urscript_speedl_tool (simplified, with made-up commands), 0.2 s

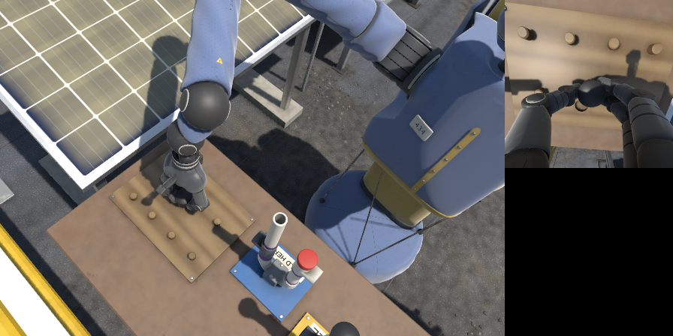R -98 906 399, -7 99 -8, -76 0 65, 22, tips 0 -21 175, 15 22 177, -15 23 178. Base. Camera 939, 7 87 48, 100 -8 0

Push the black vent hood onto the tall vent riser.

speedl(in_tool([0.013, 0.001, -0.115, 0.00, 0.00, 0.00]), a=5)
rq_move(243)
set_thumb([0.000, 0.000, 0.000])
set_index([0.000, 0.000, 0.000])
set_middle([0.000, 0.000, 0.000])
set_base([0.000, 0.000, 0.00])
